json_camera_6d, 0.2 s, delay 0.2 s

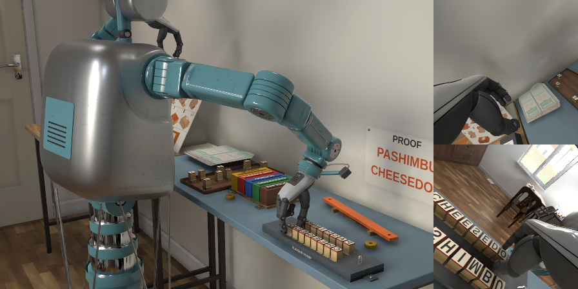R 192 207 1408, 0 97 23, -88 11 -46, 15, tips 16 26 124, 15 69 126, 7 43 69. L -168 -324 1982, 2 97 24, -77 17 -61, 39, tips 15 -19 124, 24 -74 125, 6 -74 125. Base. Camera 589, -3 -97 -24
{"right": {"position": [0.192, 0.207, 1.408], "rotation": [0.468, 0.202, -0.860, -0.884, 0.107, -0.456], "gripper": 0.015, "thumb": [0.016, 0.026, 0.124], "index": [0.015, 0.069, 0.126], "middle": [0.007, 0.043, 0.069]}, "left": {"position": [-0.168, -0.324, 1.982], "rotation": [0.636, 0.170, -0.753, -0.772, 0.172, -0.613], "gripper": 0.039, "thumb": [0.015, -0.019, 0.124], "index": [0.024, -0.074, 0.125], "middle": [0.006, -0.074, 0.125]}, "base": [0.000, 0.000, 0.000]}

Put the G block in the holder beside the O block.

{"right": {"position": [0.191, 0.168, 1.406], "rotation": [0.453, 0.207, -0.867, -0.891, 0.106, -0.441], "gripper": 0.015, "thumb": [0.016, 0.026, 0.124], "index": [0.015, 0.068, 0.126], "middle": [0.007, 0.044, 0.074]}, "left": {"position": [-0.168, -0.324, 1.982], "rotation": [0.636, 0.170, -0.753, -0.772, 0.172, -0.613], "gripper": 0.039, "thumb": [0.015, -0.019, 0.124], "index": [0.024, -0.073, 0.126], "middle": [0.006, -0.074, 0.125]}, "base": [0.000, 0.000, 0.000]}
